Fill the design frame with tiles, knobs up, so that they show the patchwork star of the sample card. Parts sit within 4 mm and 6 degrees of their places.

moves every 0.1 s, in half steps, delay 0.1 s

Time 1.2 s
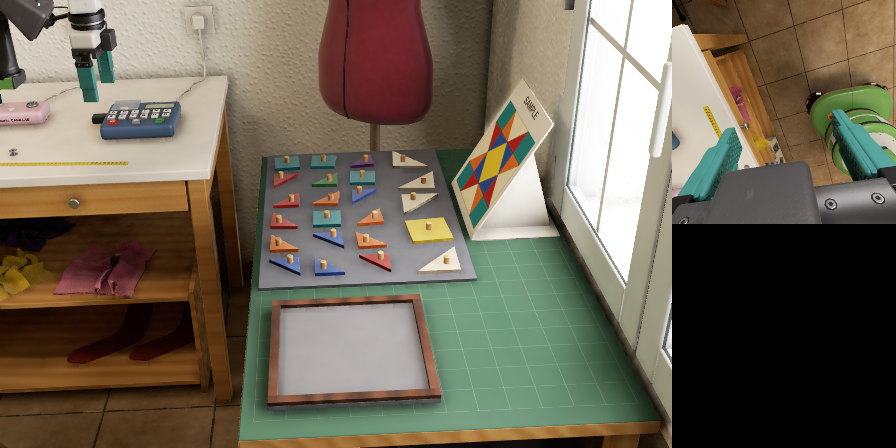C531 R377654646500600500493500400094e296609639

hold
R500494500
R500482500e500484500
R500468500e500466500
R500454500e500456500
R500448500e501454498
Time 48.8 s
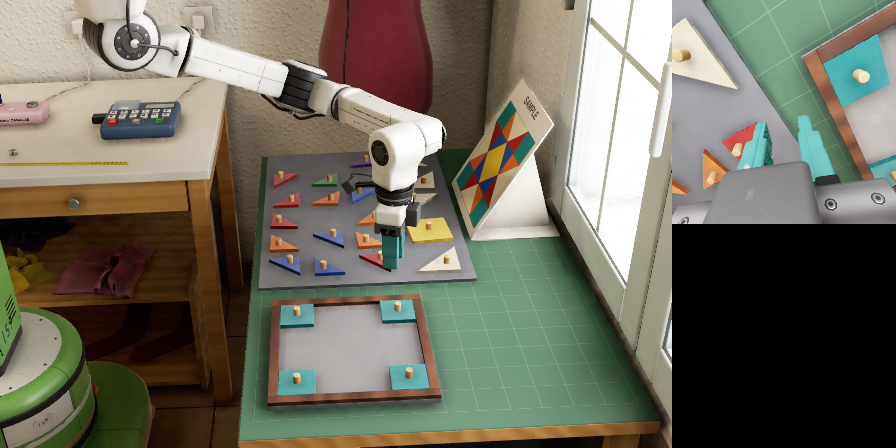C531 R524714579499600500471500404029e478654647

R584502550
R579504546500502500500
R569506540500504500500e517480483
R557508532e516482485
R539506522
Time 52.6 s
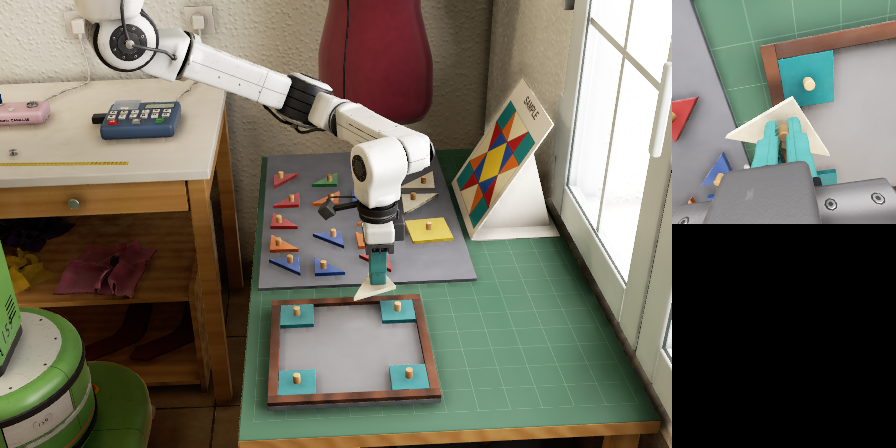C531 R512714560500600500508500400010e480657637

R422500431500478500500
R422500431500478500500e499520449
R422502431500478500500e500518445
R424504432500478500500e497520442
R428508436499478502500e491524443
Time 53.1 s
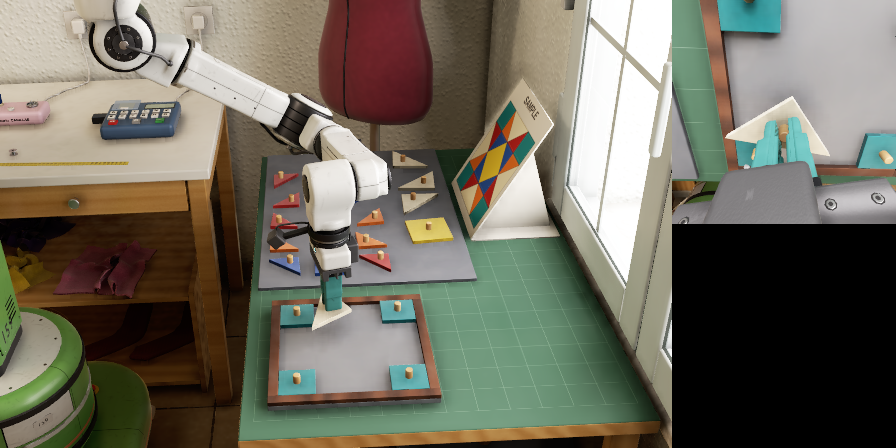C531 R491714542500600500528500404010e480663624

R439508445499480502500
R451508456500482500500
R466508469500486500500
R479506482500490500500
R489504491
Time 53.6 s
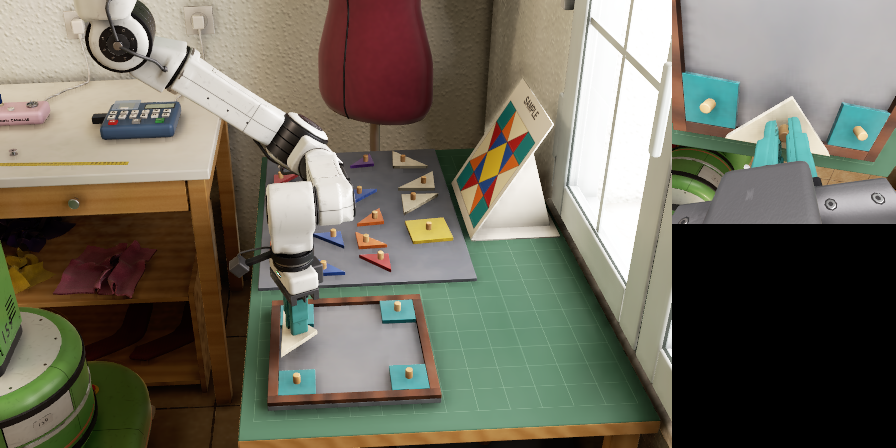C531 R478716530500600500543500410010e477669612

hold
hold
hold
R500512500
R499524502
R499528502
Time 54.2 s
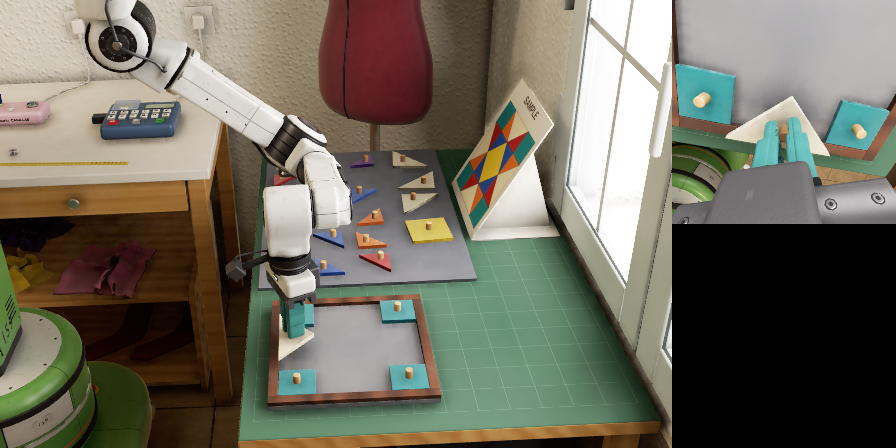C531 R477718529500600500544500410010e476670611

R500522500
R498516499
R497510500
R497506500
hold
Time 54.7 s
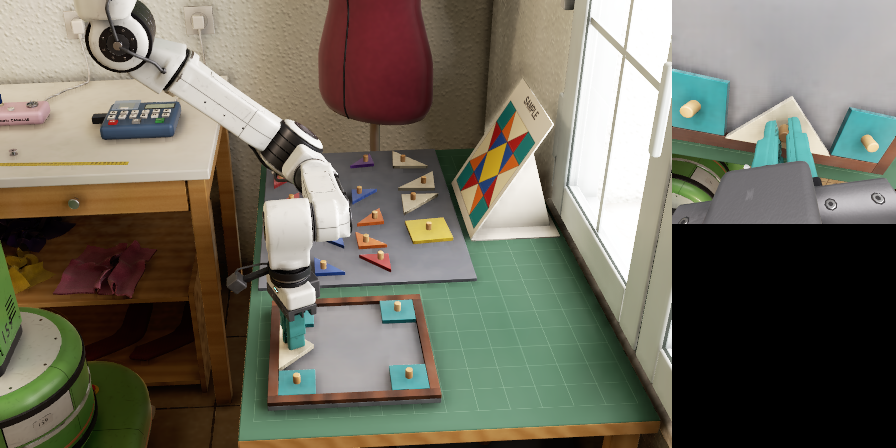C531 R477723529500600500544500410010e474672611

R498502499
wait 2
R500500500500500500510
R500498500
R500484500e507490501
R499468502e512484502
R505458510e513484509
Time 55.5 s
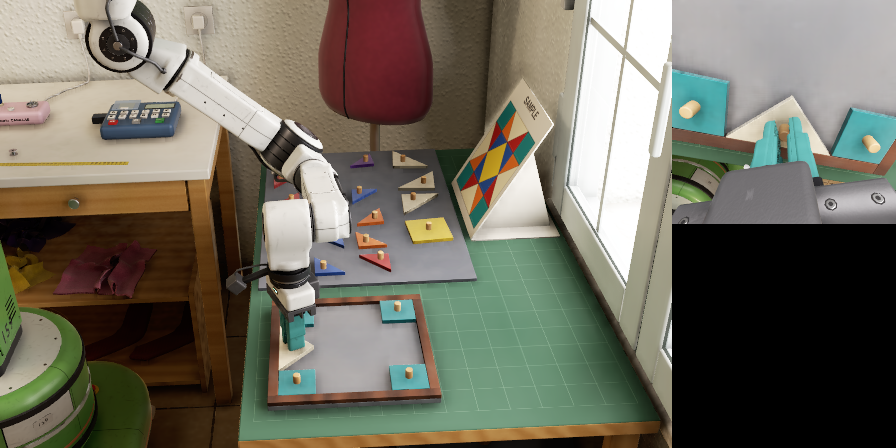C531 R477723529500600500544500410016e475672611

R510458522500498500510e514482520
R520470541e519472542
R528486563500498500500e515472563
R538494582500498500500e502484581
R543498592e490492589
